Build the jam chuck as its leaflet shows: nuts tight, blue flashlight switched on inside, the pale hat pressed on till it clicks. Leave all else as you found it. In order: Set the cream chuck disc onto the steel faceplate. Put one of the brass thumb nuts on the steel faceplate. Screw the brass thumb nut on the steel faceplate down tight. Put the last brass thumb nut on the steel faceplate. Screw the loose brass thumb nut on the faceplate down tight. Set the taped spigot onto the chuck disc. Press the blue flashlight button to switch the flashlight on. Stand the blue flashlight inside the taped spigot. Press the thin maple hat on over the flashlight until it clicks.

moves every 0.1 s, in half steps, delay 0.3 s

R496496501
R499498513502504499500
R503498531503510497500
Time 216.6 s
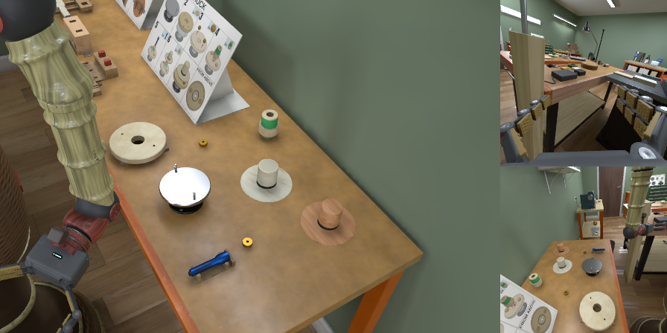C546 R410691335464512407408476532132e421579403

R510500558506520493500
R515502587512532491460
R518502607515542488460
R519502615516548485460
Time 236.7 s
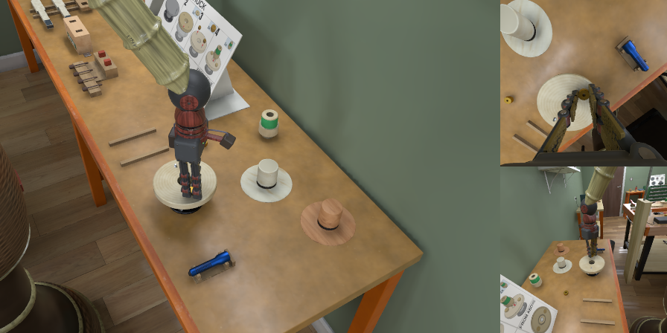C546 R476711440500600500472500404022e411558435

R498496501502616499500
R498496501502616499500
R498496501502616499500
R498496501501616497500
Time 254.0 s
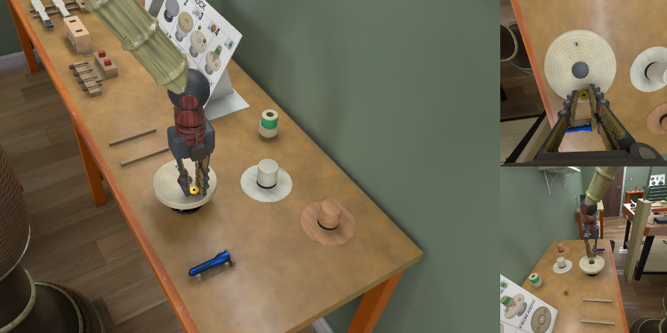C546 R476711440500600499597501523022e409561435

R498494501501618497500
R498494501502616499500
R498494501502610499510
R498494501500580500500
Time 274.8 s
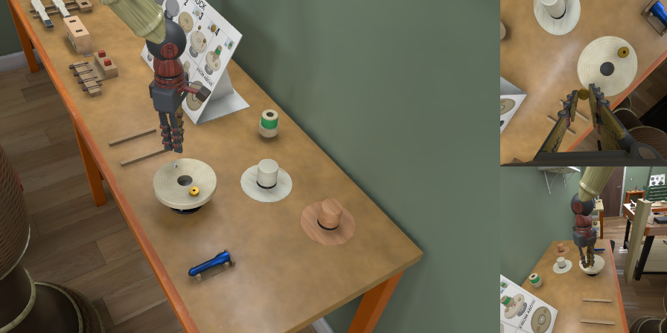C546 R461703465501600500483501401022e396552447

hold
hold
hold
hold
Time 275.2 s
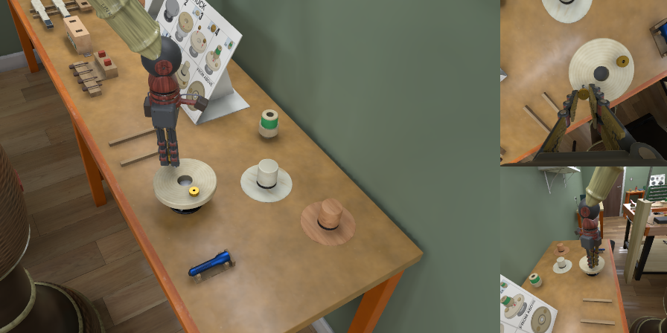C546 R460707462500600500498500400022e398554446

hold
R498498501
R496496501
hold
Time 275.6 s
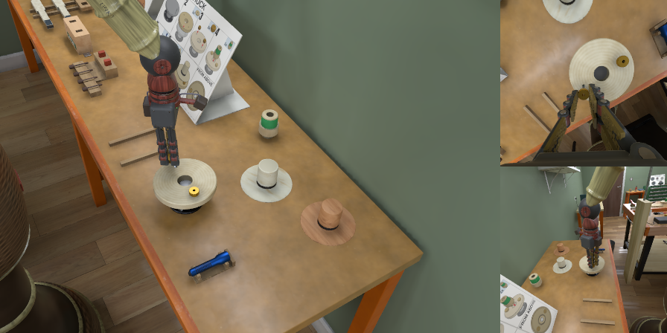C546 R460707462500600500498500400022e397554446

hold
hold
hold
R500498500
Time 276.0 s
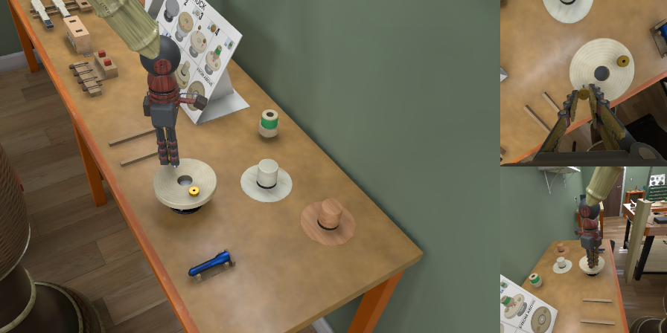C546 R460707462500600500498500400022e397554446

R504502499
R507504497
R508504499
R508502499
R506504498
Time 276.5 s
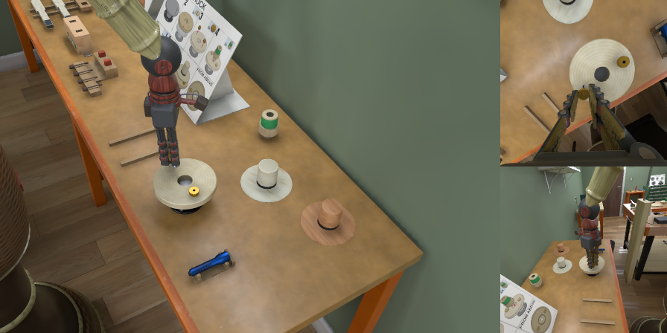C546 R461708462500600500498500400022e398555446

R502506499
R500508500
R498508501
R497508499
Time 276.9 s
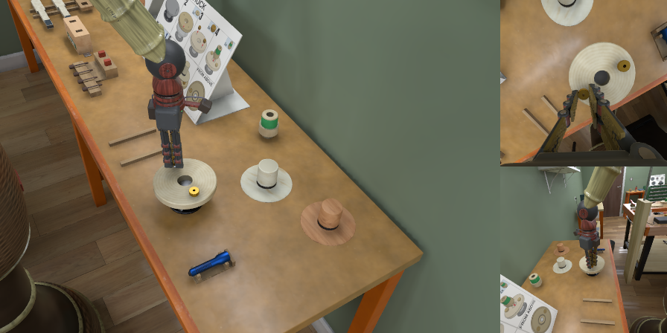C546 R463709461500600500498500400022e400556446

R497494499
hold
hold
hold
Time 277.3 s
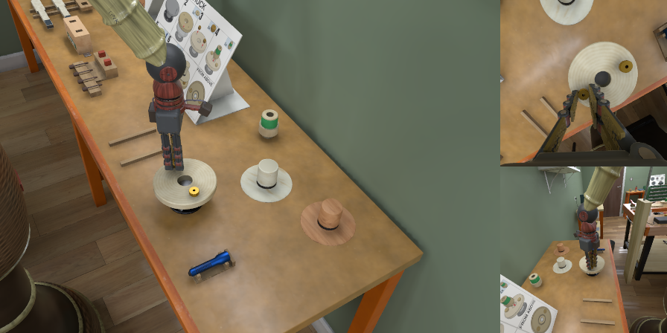C546 R462711462500600500498500400022e401557446

hold
hold
R494490500
R492480501
